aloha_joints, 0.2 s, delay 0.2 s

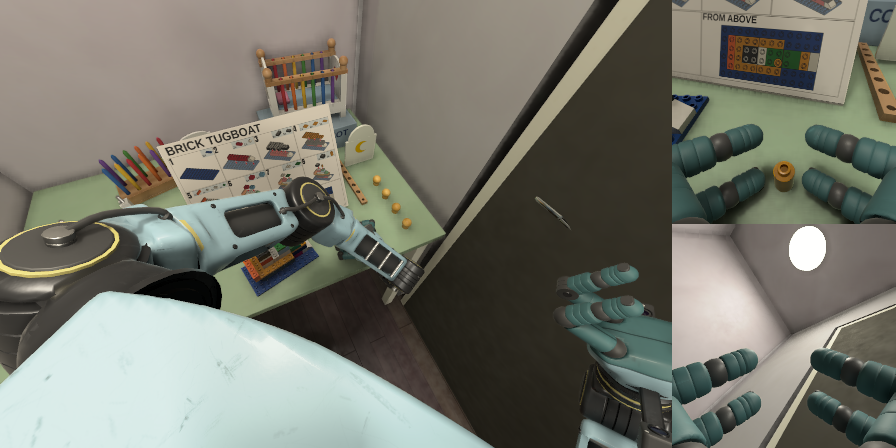R joints -29 10 6 137 -21 64 97, 298 -166 469, 16 50 85, -1 -86 51, 34, tips 19 -25 109, 19 25 109, -19 25 110, -19 -25 110. L joints 60 -2 -125 59 -140 108 62, 462 192 24, 36 86 -35, 92 -39 0, 27, tips 19 21 109, 19 -21 109, -19 -22 109, -19 21 109. Torso joints 733. Base. Head 29 57. Camera 112 33 660, 47 26 -84, 48 -88 0
[1.049, -0.028, -2.189, 1.021, -2.450, 1.882, 1.078, 0.24, 0.019, 0.021, 0.109, 0.019, -0.021, 0.109, -0.019, -0.022, 0.109, -0.019, 0.021, 0.109, -0.500, 0.166, 0.113, 2.390, -0.375, 1.114, 1.702, 0.30, 0.019, -0.025, 0.109, 0.019, 0.025, 0.109, -0.019, 0.025, 0.110, -0.019, -0.025, 0.110, 0.733, 0.000, 0.000, 0.000, 0.499, 1.000]

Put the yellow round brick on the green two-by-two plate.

[1.173, 0.180, -2.054, 1.361, -2.366, 1.773, 1.077, 0.22, 0.019, 0.020, 0.109, 0.019, -0.020, 0.109, -0.019, -0.021, 0.109, -0.019, 0.021, 0.109, -0.500, 0.166, 0.113, 2.390, -0.375, 1.114, 1.701, 0.30, 0.019, -0.025, 0.110, 0.019, 0.025, 0.110, -0.019, 0.025, 0.110, -0.019, -0.025, 0.110, 0.733, 0.000, 0.000, 0.000, 0.499, 1.000]
